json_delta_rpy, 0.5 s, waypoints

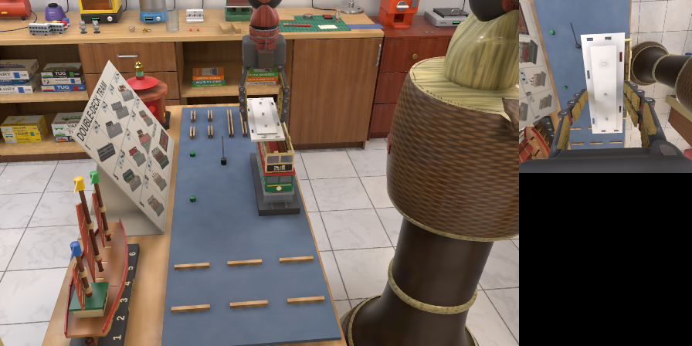R 514 79 220, -1 0 -100, -96 -26 1, 73. Base. Camera 362 1057 711, 13 -82 -56, -99 -17 1

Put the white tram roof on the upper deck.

{"arm": {"position": {"x": 1.1, "y": -1.7, "z": -10.9}, "rotation": {"roll": -0.4, "pitch": -0.2, "yaw": 0.0}, "grip": 0.46}, "base": {"forward": 0.2, "left": -0.1, "turn_left": 0.0}}
